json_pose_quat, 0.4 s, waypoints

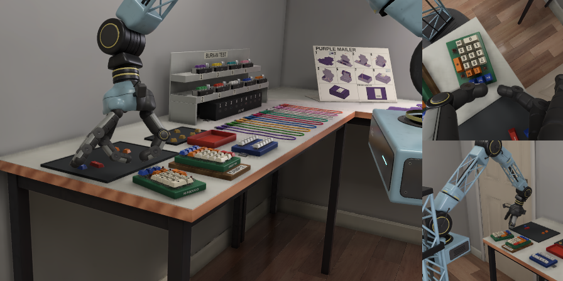R 663 -28 43, -25 29 -93, 79 62 -2, 17, tips 0 -21 158, 30 124 157, 0 19 160, -30 124 157. Camera 286 900 340, 21 -95 -24, -97 -23 4
{"arm": {"position": [0.663, -0.028, 0.043], "rotation": [0.177, -0.431, -0.882, -0.077], "gripper": 0.017, "thumb": [0.000, -0.021, 0.158], "index": [0.030, 0.124, 0.157], "middle": [0.000, 0.019, 0.160], "ring": [-0.030, 0.124, 0.157]}}

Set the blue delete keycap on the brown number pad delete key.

{"arm": {"position": [0.737, -0.041, 0.039], "rotation": [0.152, -0.638, -0.745, -0.118], "thumb": [0.000, -0.022, 0.158]}}
